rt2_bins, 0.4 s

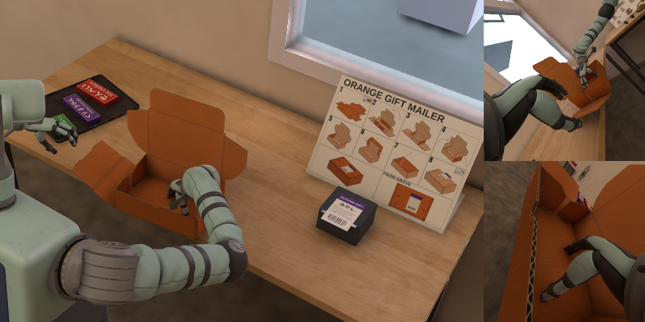R 557 -29 13, 3 3 -100, 46 89 4, 81, tips 13 -10 103, 18 88 105, 4 90 106. L 457 276 137, 27 -46 -85, -43 73 -53, 52, tips 12 -6 104, 18 -71 105, 3 -72 105. Base. Camera -511 -821 1323, 66 38 -65, 54 -84 6

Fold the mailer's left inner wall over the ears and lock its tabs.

0 128 128 128 128 128 128 0 128 128 128 128 128 128 128 128 128 132 142 95 131 130 126 88 128 128 128 128 128 128 128 128 128 128 128 128
